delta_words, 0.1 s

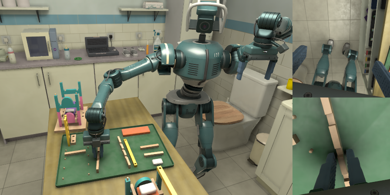R -194 665 727, 0 100 0, 99 0 16, 19. L 438 285 778, 0 100 0, -99 0 -11, 110. Base. Camera 691, 2 45 89, 100 -4 0

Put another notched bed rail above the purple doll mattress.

R down 5 tipaway 0 B500500500
